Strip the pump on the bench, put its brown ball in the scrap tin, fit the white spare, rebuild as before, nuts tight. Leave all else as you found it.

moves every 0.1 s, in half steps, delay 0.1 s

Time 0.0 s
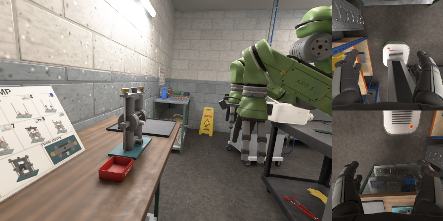C510 R583544444500600500478500402126t518426647i518574647m482574647r482426647e654510434 L562545366500600500522500598126t518574647i518426647m482426647r482574647e628510338

hold
R502494501 L503494499
R502482501e500484500 L503484499e500484500
R501468498e500468500 L500468500e500470500
R501454498e500458500 L500452500e500458500
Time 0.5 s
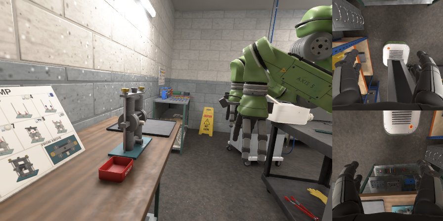C510 R582542444500600500478500402126t518426647i518574647m482574647r482426647e654508434 L562542365500600500522500598126t518574647i518426647m482426647r482574647e628509338

R503446499e502456501 L502446501e500454500
R502448501e502454501 L503448499e503454499
R502452501e500454500 L503452499e500456500
R501452498e500456500 L500452500e500456500
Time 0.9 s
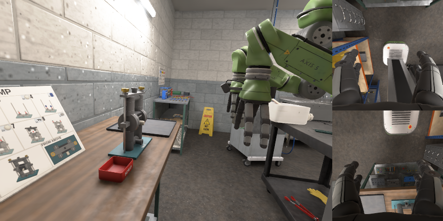C510 R583531444499600500478500402126t518426647i518574647m482574647r482426647e654499434 L562532365499600500522500598126t518574647i518426647m482426647r482574647e628499338

R501452498e500454500 L500452500e500454500
R502452501e500454500 L500452500e500454500
R502456501e500454500 L503456499e500454500
R503468499e500466500 L503468499e503464499
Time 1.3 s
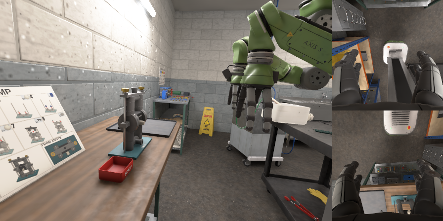C510 R583521444500600500478500402126t518426647i518574647m482574647r482426647e654486434 L561521366500600500522500598126t518574647i518426647m482426647r482574647e628487338

Re500482500
hold
R500500500
hold
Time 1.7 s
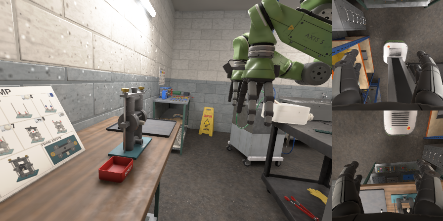C510 R583519444500600500478500402126t518426647i518574647m482574647r482426647e654484434 L562519365500600500522500598126t518574647i518426647m482426647r482574647e628484338

hold
hold
B506499501
B517497504
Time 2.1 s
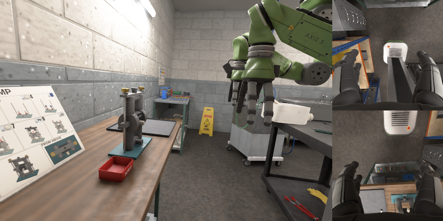C510 R582519444500600500478500402126t518426647i518574647m482574647r482426647e654484434 L562519365500600500522500598126t518574647i518426647m482426647r482574647e628484338

B529496507
B539494509
B548493510
B555492512
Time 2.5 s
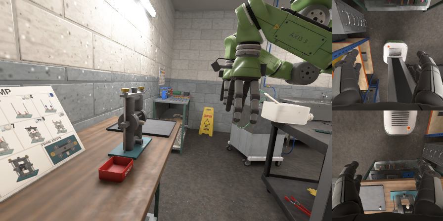C510 R570519447499600500480500402126t518426647i518574647m482574647r482426647e643484438 L551519368499600500520500598126t518574647i518426647m482426647r482574647e619484341

B557492513
B557492513
B553492512
R508496497 B548493511
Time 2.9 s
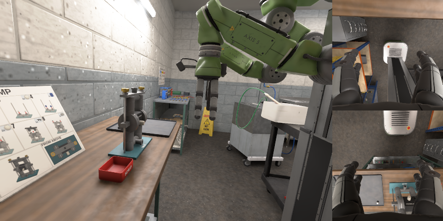C510 R541519453500600500484500401126t518426647i518574647m482574647r482426647e613484447 L525519373500600500516500599126t518574647i518426647m482426647r482574647e594484350

B539494509
B529496507
B517498504
hold
